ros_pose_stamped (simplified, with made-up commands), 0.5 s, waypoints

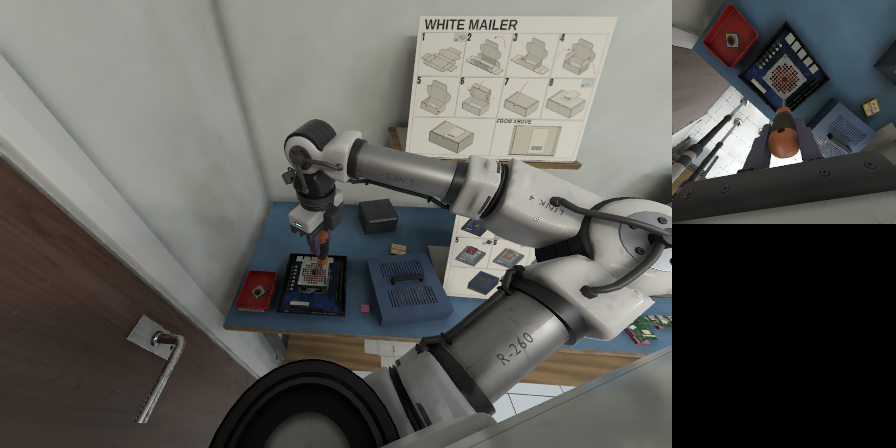R 564 -81 240, 0 -1 -100, 64 -76 1, 31. Base. Head -16 45. Camera 248 -23 620, 68 -20 -71, -28 -96 0
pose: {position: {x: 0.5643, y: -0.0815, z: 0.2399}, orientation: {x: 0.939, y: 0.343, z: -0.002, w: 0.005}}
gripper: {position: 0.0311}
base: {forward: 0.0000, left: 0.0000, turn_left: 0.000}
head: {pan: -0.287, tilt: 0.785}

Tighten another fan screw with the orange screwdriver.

pose: {position: {x: 0.5638, y: -0.0842, z: 0.2378}, orientation: {x: 0.971, y: -0.237, z: -0.001, w: 0.006}}
gripper: {position: 0.0215}
head: {pan: -0.285, tilt: 0.785}
